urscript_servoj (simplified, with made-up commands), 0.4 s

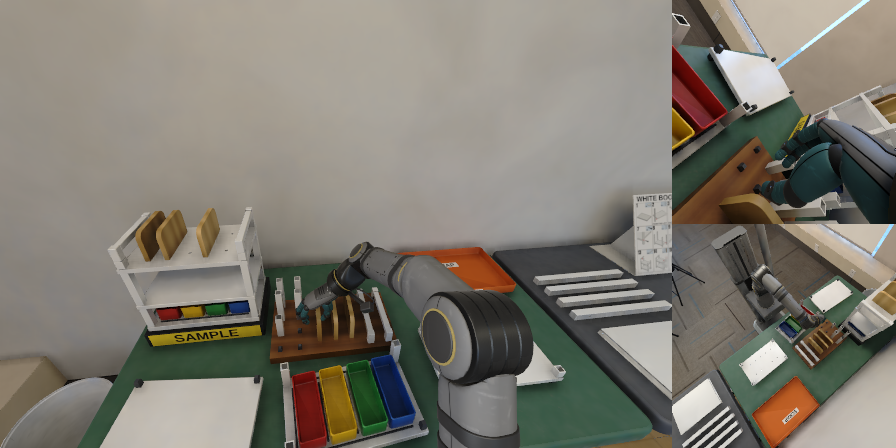R joints 14 27 21 94 38 58 -113, 497 143 883, 16 8 -98, -9 99 7, 27, tips 12 20 105, 17 60 106, 4 59 105. Torso joints 444. Base. Camera 29 148 1439, 85 -10 -52, -12 -99 0
servoj([0.2395, 0.4664, 0.3673, 1.6434, 0.6656, 1.0133, -1.9796])
rq_move(169)
set_thumb([0.012, 0.020, 0.105])
set_index([0.017, 0.060, 0.106])
set_middle([0.004, 0.059, 0.105])
set_torso([0.444])
set_base([0.000, 0.000, 0.0000])

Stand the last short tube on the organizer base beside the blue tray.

servoj([0.0681, 0.6047, 0.3346, 1.4118, 0.5599, 1.0300, -1.7110])
rq_move(168)
set_index([0.017, 0.060, 0.105])
